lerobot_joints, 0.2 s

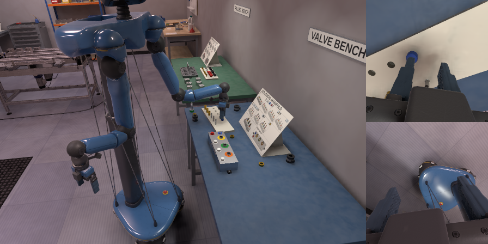R joints 97 -7 120 0 -113 0, 43 -513 114, 0 0 -100, -99 12 0, 94. L joints 29 14 88 0 -101 -28, 467 425 69, 0 -1 -100, 0 -100 1, 40. Torso joints 806. Base. Camera 798 -1105 959, -33 79 -52, 93 37 -3
{"right_j1.pos": 96.9, "right_j2.pos": -6.7, "right_j3.pos": 120.0, "right_j4.pos": -0.1, "right_j5.pos": -113.4, "right_j6.pos": -0.1, "right_grip.pos": 100, "left_j1.pos": 28.5, "left_j2.pos": 13.7, "left_j3.pos": 87.6, "left_j4.pos": 0.4, "left_j5.pos": -101.5, "left_j6.pos": -28.4, "left_grip.pos": 42, "t1.pos": 806.0, "forward.pos": 0.0, "left.pos": 0.0, "turn_left.pos": 0.0}

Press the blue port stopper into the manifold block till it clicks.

{"right_j1.pos": 96.9, "right_j2.pos": -6.7, "right_j3.pos": 119.9, "right_j4.pos": -0.2, "right_j5.pos": -113.3, "right_j6.pos": -0.1, "right_grip.pos": 100, "left_j1.pos": 31.4, "left_j2.pos": 14.8, "left_j3.pos": 85.2, "left_j4.pos": 0.0, "left_j5.pos": -100.0, "left_j6.pos": -31.3, "left_grip.pos": 42, "t1.pos": 806.0, "forward.pos": 0.0, "left.pos": 0.0, "turn_left.pos": 0.0}
